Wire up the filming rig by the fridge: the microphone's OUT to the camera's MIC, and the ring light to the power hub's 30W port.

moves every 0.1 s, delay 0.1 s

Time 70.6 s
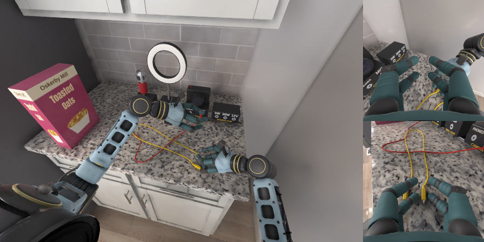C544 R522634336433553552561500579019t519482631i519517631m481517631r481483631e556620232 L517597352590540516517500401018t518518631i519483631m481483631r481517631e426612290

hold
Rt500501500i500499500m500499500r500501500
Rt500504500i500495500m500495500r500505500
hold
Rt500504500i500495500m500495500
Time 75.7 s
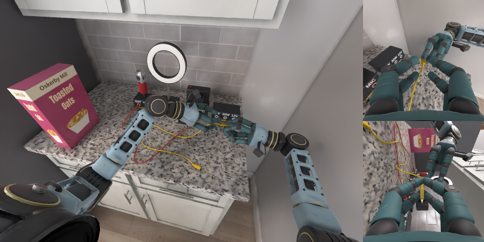C544 R544607351408500539500400501000t519492630i519506630m481507631r481486631e572600256 L530599354590541515516500401018t518518631i519483631m481483631r481517631e434612294

hold
hold
hold
hold
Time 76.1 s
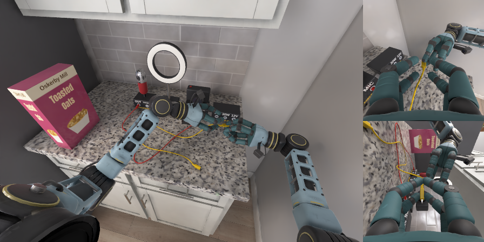C544 R544607350408500538500400500000t519492630i519506630m481507631r481486631e572600256 L533599354590540515517500401018t518518631i519483631m481483631r481517631e436612295

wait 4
L501500499
L503501499500501500500
L506502500
L508504500
L511505500499501500500
L512506500
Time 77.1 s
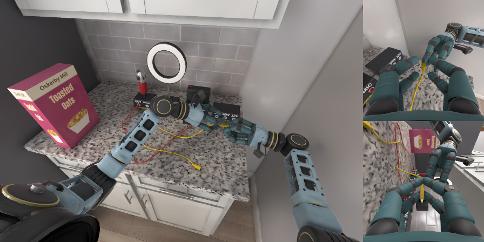C544 R544607350408500538500400500000t519492630i519506630m481507631r481486631e572600256 L534600354590540514516500401018t518518631i519483631m481483631r481517631e438612296

L512507500
L511507500
L509506500
L507505500
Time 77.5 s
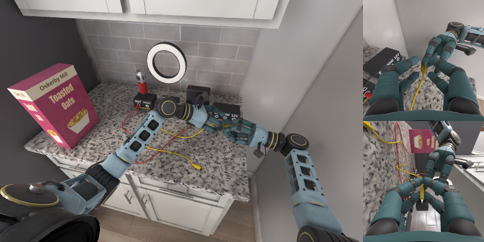C544 R544607350408500538500400500000t519492630i519506630m481507631r481486631e572600256 L538602355590541513515499401018t518518631i519483631m481483631r481517631e441612296

hold
L503502499
hold
hold
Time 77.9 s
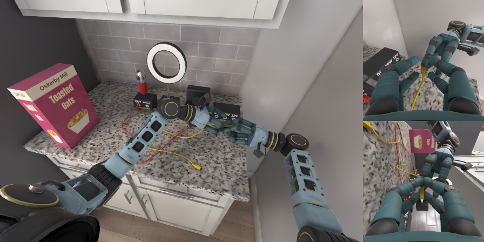C544 R544607350408500538500400500000t519492630i519506630m481507631r481486631e572600256 L539604355590541513515499401018t518518631i519483631m481483631r481517631e441612296

hold
Lt500495500i500505500m500505500r500495500
R500499498
Li500505500m500505500r500495500
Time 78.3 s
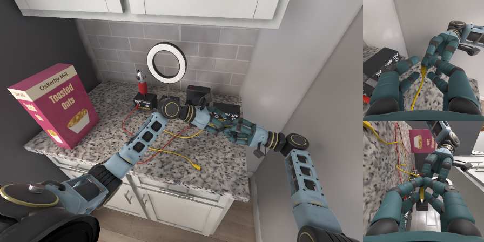C544 R544607350408500538500400500000t519492630i519506630m481507631r481486631e572600256 L539604355590541513515499401014t518515631i519485631m481485631r481515631e441612296

Lt500495500i500505500m500505500r500495500
Lt500495500i500505500m500505500r500495500
Lt500495500i500505500m500501500r500499500
Lt500495500i500505500
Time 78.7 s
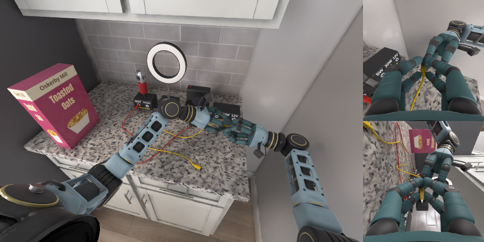C544 R544607350408500538500400500000t519492630i519506630m481507631r481486631e572600256 L539604355590541513515499401001t518509631i519492631m481488632r481512632e441612296

Lt500497500i500502500m500503499r500497499
Lt500498499i500504498m500508497r500492497
Lt500497498i500507496m500511496r500489496
hold
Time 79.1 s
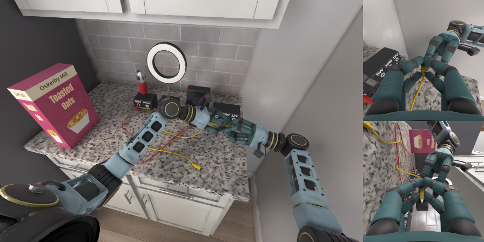C544 R544607350408500538500400500000t519492630i519506630m481507631r481486631e572600256 L539604355590541513515499401000t518507631i519493631m481490631r481510631e441612296

Lt500499499i500503498m500506498r500494498
Lt500495498i500507497m500511496r500490496
Lt500494497i500509496m500512495r500488495
Lt500493497i500510495m500514494r500487494
Lt500493497i500511495m500514494r500486494
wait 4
L501499499
hold
hold
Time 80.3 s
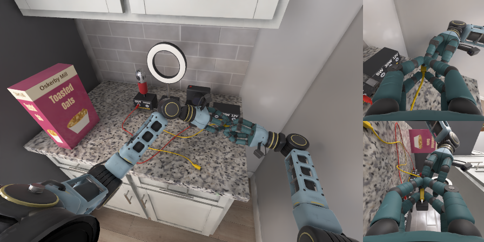C544 R544607350408500538500400500000t519492630i519506630m481507631r481486631e572600256 L539604355590541513515499401000t518506630i519495630m481491631r481509631e441612296

Rt500501500i500498499m500496498r500505498 L501499498
Rt500495500i500505500m500503499r500501499
Rt500489501i500512501m500511500r500495500
Rt500488501i500514501m500512500r500493500
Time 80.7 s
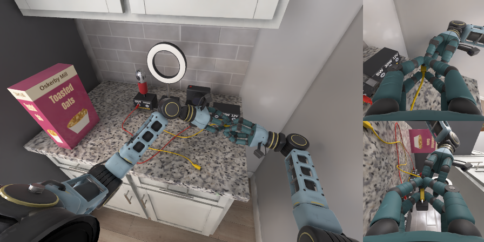C544 R544607350408500538500400500001t519490631i519507630m481509631r481486631e572600256 L539604355590541513515499401000t518506630i519495630m481491631r481509631e441612296

Rm500511500r500493500
R500499498t500496500r500496500
Rm500507501
hold
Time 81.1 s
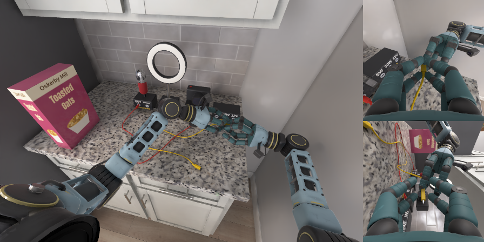C544 R544608350408500538500400500024t519479631i519520631m481517630r481479631e572600256 L539603355591540513515499401000t519506630i519495630m481491631r481509631e441612296

R502499497m500507502
R506499495m500508502 L500500499500500500500
R514499492m500508502
R523499488m500508502
R531499485 L501498500500499500500
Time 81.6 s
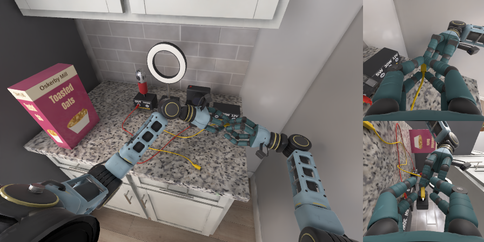C544 R548607349408500539500400500025t519479631i519520632m481524632r481479631e574601255 L539604355591540513515499401000t518506630i519495630m481491631r481509631e442612296

R536499483m500499500 L502494501500497500500
R535499486501501500500m500496499 L503490503500493500500
R531499491502502499500 L504485505500489500500
R526498499504505497500m500497499 L506481508500484500500
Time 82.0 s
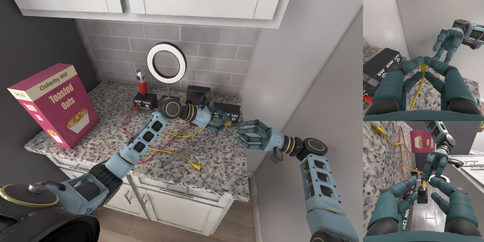C544 R557607345408500539500400500025t519479631i519520632m481523632r481479631e577601253 L540602356590540517519499402000t518506630i519495630m481491631r481509631e442612296

R523497509505508496500 L507478510501480500500
R523496518507512494500 L508479512501477500500
R524496525509515493500 L509482513501476500500
R526496530510518492500 L509487514500475500500
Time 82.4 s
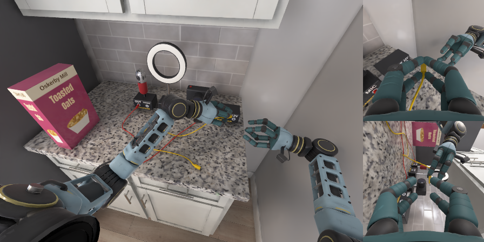C544 R565607350412502548495400493025t519479631i519520632m481521631r481479631e581598254 L542596360583541537541499409000t518506630i519495630m481491631r481509631e447612296

R527496532510519492500 L509493514500475500500
R527496531510519492500 L509500514500474500500
R524496529509518492500 L509507514501474500500
R520497524508515493500 L509514514501474500500
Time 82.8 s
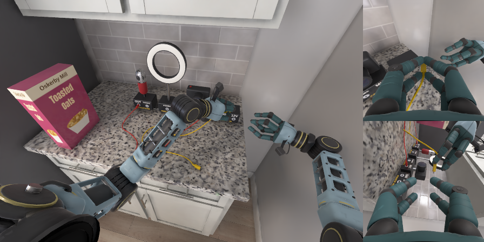C544 R573606359422502562486402486025t519479631i519520631m481521631r481479631e581596256 L544595365573541555560499420000t518506630i519495630m481491631r481509631e453613295

R515497518506512495500 L510521513501474500500
R510498512504508497500 L510527513501474500500
L510534513501474500500
L510541514500475501500e532500480
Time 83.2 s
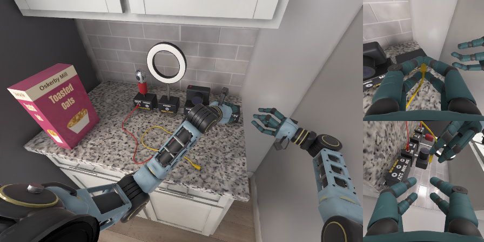C544 R578605365430502571479404482025t519479631i519520632m481521631r481479631e582593258 L547601370556541572580499439000t518506630i519495630m481491631r481509631e462615289

L510547514500475501500e532497482
L510550513500476501500e531494486
L509551511501478501500e530492490
L508545508501482500500e525491495
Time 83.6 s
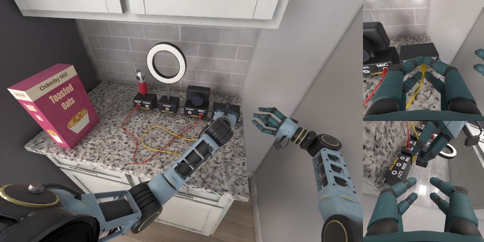C544 R578606366431502572478404481025t519479631i519520632m481521631r481479631e582592258 L550614375535541584593499462000t518506630i519495630m481491631r481509631e472615283

L506536506500486500500e518491501
L503525503500491500500e512492504
Le506495505
hold
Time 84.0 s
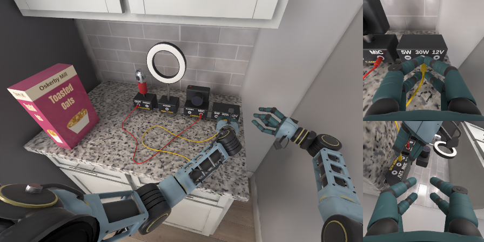C544 R578606365431502572478404482025t519479631i519520632m481521631r481479631e581592258 L551625378522540589597500476000t518506630i519495630m481491631r481509631e478613282

hold
hold
L499500500
hold
hold
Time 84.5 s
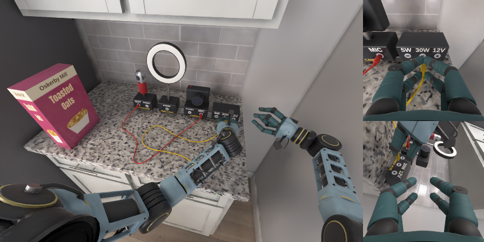C544 R578605365431502572478404482025t519479631i519520632m481521631r481479631e582592258 L551626378521541589597500477000t518506630i519495630m481491631r481509631e478612283

hold
hold
R497498498 L498499499
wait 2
L498499500
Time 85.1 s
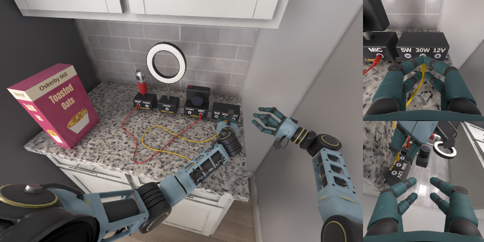C544 R578605365431502572478404482025t519479631i519520631m481521631r481479631e581593258 L551626378521541589597500477000t518506630i519495630m481491631r481509631e478612283

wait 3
L499499500
L499499502500499501500
L500500505
L501500508499499501500
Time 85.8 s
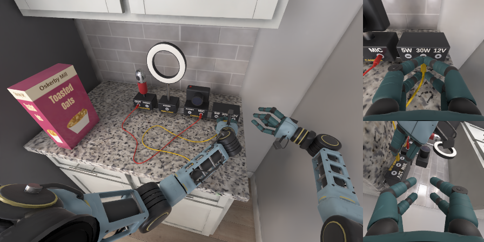C544 R578605365431502572478404482025t519479631i519520631m481521631r481479631e581593258 L551626378521541589597500477000t518506630i519495630m481491631r481509631e478612283

L501501509499499501500
L501500510499499501500
L501500509
L501500507
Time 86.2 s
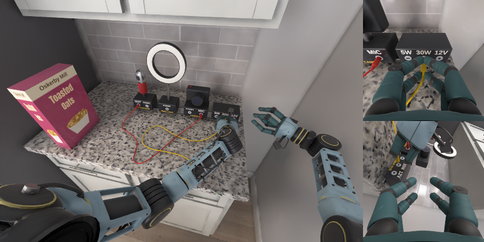C544 R578605365431502572478404482025t519479631i519520632m481521631r481479631e581593258 L551627381519542589598501478000t518506630i519495630m481491631r481509631e480610285

L501499506
L500499504
L500499503
hold
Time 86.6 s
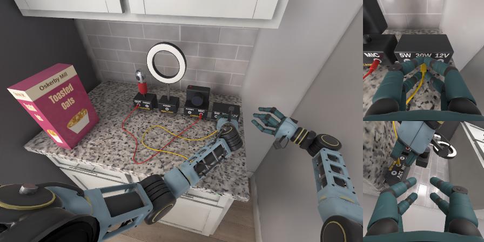C544 R578605365431502572478404481025t519479631i519520632m481521631r481479631e581593258 L552627384519542589598502479000t518506630i519495630m481491631r481509631e481608287

L499499502
L499499502
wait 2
L499499502
L499499503
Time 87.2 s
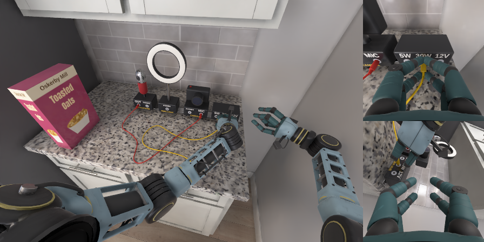C544 R578605366431502572478404481025t519479631i519520632m481521631r481479631e581593258 L552627384519542589598502479000t518506630i519495630m481491631r481509631e482608288

L499499505
L500499506
L500499507
L500499508
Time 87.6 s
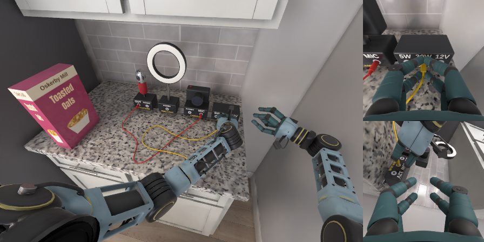C544 R578605366431502572478404481025t519479631i519520632m481521631r481479631e581593259 L552627385519542589598502479000t518506630i519495630m481491631r481509631e482608288

L500500509
L500499509
L501499509
L501500510
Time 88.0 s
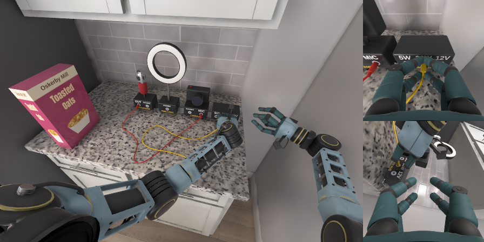C544 R578605366431502572478404481025t519479631i519520632m481521631r481479631e582592259 L553627387519543588598502479000t518506630i519495630m481491631r481509631e483606290

hold
Lm500514494
hold
hold
L500499510t500488494i500518490m500522489r500480490
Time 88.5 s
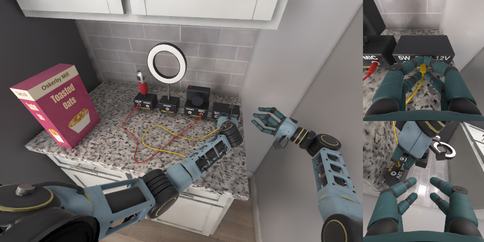C543 R578605366431502572478404481025t519479631i519520631m481521631r481479631e582592260 L553627387518543588598502479000t518506630i519495630m481491631r481508630e484606291

L500499511t500482490i500527483m500530482r500471483
Li500527482m500531481r500471482
L501500512t500482490r500471482
Li500527482
hold
Lr500473483
hold
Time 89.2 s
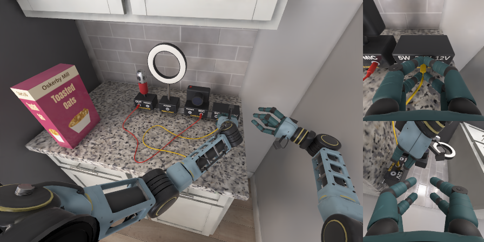C543 R578605366431502572478404481025t519479631i519520631m481521631r481479631e582592260 L553627387518544588598502479000t518505630i519495630m481493630r481506629e484606292

hold
L500499511
L500499509
L499499505
L499499502
L499499500
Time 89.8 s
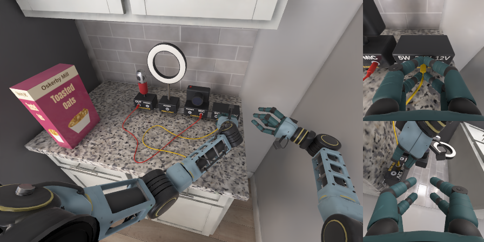C544 R578605366431502572478404481025t519479631i519520632m481521631r481479631e582592260 L553627386519543588598502479000t518505630i519495630m481493630r481506629e483606290

L498499498
L498499497
Lt500483490m500528483r500473483
Lt500489494i500518489m500520489r500481489
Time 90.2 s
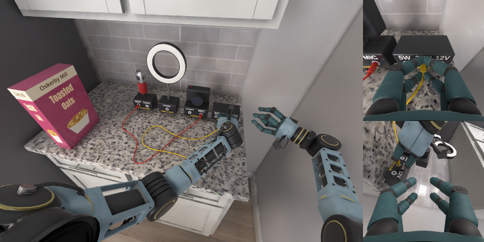C544 R578605366431502572478404482025t519479631i519520631m481521631r481479631e581592258 L552627385519543589598502479000t518505630i519495630m481494630r481506630e482607288

Lt500502499i500502497m500503497r500497497
Lt500511501i500489501m500491501r500509501
Lt500511501i500488501m500489501r500512501
Lm500490501r500510502
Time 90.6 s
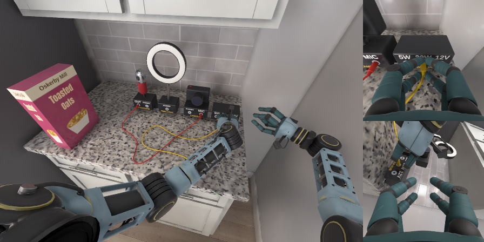C544 R578605365431502572478404482025t519479631i519520631m481521631r481479631e581593258 L552627385519542589598502479004t518511630i519491630m481489630r481511630e482607287

Li500494501m500494501r500506501
Lm500498500r500501500
hold
L499497497m500501500r500499500
L498494495
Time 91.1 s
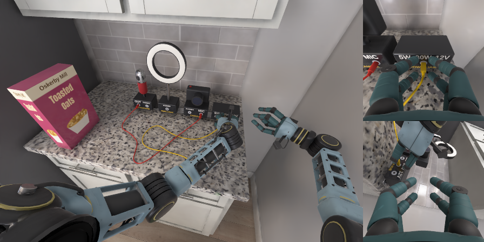C544 R578605365431502572478404482025t519479631i519520631m481521631r481479631e581593258 L552627385519542589598502479018t518517631i519483631m481482631r481517631e482608287

L497488489
L495482482
L492476471e491512488
L490472462e485514489
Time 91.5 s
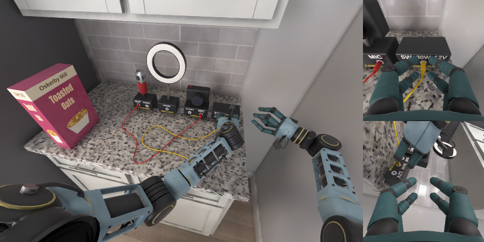C544 R578605365431502572478404482025t519479631i519520632m481521631r481479631e581593258 L552623381519542589598501479018t518517631i519483631m481483631r481517631e481609286

L489471457e484515488
L489473457e487513487
L491478464e490510490
L493483472e492506495
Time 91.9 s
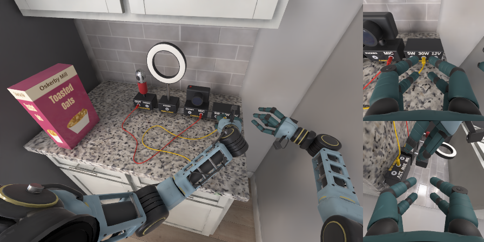C544 R578605365431502572478404481025t519479631i519520631m481521631r481479631e581593258 L549615369519542589598501478018t518517631i519483631m481483631r481517631e477614281

L495490483
L497495491
hold
hold
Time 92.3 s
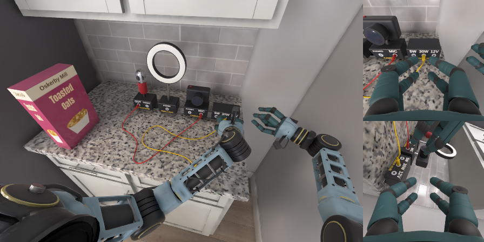C544 R578605365431502572478404482025t519479631i519520632m481521631r481479631e581593258 L548612364519542589598502479018t518517631i519483631m481483631r481517631e474616280

hold
R499499498498500500500t500498500i500503500m500502500r500498500 L495495501500502500500
R499498498496500501500 L491490504500505500500
R499498497491501502500t500498500r500498500 L482481508500510500500
R498498496486501504500 L474474511500514500500
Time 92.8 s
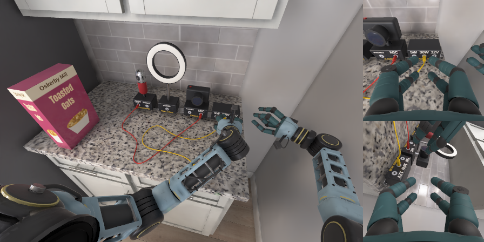C544 R578605365431503572479404484028t519478631i519522632m481523631r481478631e581593258 L546611365521542588597502476018t518517631i519483631m481483631r481517631e473616280

R497497496482502506500 L465467512500519499500
R496497495478503507500 L458462512500523499500e453502523
R493497494476504508500 L454462508500526499500e445499525
R491498494475504509500 L452464504501527499500
